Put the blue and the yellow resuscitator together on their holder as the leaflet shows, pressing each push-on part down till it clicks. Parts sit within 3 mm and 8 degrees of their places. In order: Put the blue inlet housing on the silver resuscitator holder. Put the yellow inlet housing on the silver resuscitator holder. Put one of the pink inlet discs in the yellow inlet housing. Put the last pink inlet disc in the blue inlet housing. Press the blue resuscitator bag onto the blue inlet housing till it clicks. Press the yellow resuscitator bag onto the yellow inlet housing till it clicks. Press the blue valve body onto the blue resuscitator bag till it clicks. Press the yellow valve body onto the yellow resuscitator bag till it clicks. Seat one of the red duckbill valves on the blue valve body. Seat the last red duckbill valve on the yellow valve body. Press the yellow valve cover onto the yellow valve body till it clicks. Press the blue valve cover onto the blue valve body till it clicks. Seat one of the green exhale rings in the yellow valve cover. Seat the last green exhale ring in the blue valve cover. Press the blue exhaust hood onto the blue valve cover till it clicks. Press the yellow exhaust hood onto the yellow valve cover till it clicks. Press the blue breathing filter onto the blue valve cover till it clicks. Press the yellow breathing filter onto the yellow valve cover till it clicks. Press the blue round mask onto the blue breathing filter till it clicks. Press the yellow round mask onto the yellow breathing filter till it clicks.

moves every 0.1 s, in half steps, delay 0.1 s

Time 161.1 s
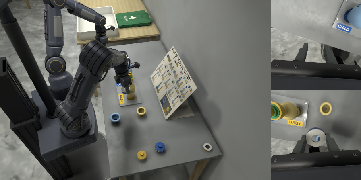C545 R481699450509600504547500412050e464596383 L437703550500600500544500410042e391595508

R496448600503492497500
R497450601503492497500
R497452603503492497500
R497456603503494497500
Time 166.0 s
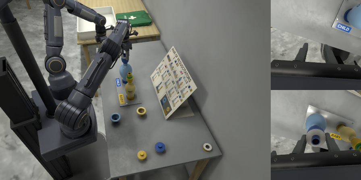C545 R476697521500600500559500419050e465630444 L437703549501600500544500410042e391595508

R499526496
R499522496
R499512496
R499502498
R499492498
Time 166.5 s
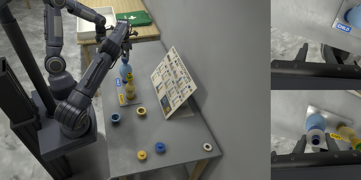C545 R476697521500600500559500419050e465631444 L437703549500600500544500410042e392595508

R499486496
R499486496
hold
hold
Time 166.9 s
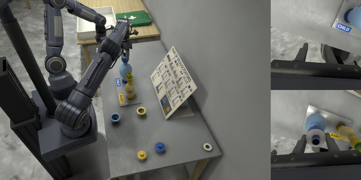C545 R477696521500600500559500420050e465630444 L437703549500600500544500410042e391595508

R499496498
hold
R499502498
R499506498
R499506496
R499504496500500500515
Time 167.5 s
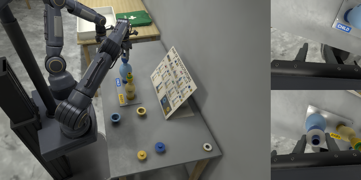C545 R476697521500600500559500420050e465630444 L437703549500600500544500410042e391595508

hold
hold
hold
hold
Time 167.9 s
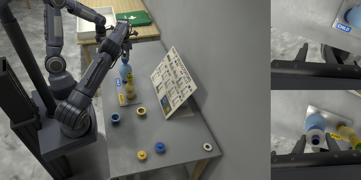C545 R476697521500600500559500420060e465630444 L437703549500600500544500410042e391595508

hold
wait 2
R499486498
R499472496
R503456490
